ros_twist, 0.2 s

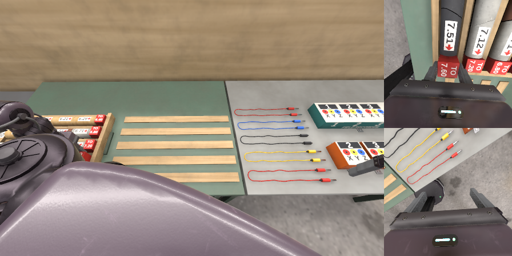R 408 -368 257, 0 0 -100, -1 -100 0, 110. L 120 541 78, 0 0 -100, 90 44 0, 46. Base. Head 26 57. Camera 116 31 651, 49 24 -84, 43 -90 0

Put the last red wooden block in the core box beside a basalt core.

right_twist: {linear: {x: 0.000, y: 0.000, z: 0.000}, angular: {x: 0.00, y: 0.00, z: 0.00}}
right_gripper: {position: 0.110}
left_twist: {linear: {x: -0.001, y: 0.002, z: -0.074}, angular: {x: 0.00, y: 0.00, z: 0.00}}
left_gripper: {position: 0.030}
cmd_vel: {linear: {x: 0.000, y: 0.000}, angular: {z: 0.00}}
head: {pan: 0.00, tilt: 0.00}
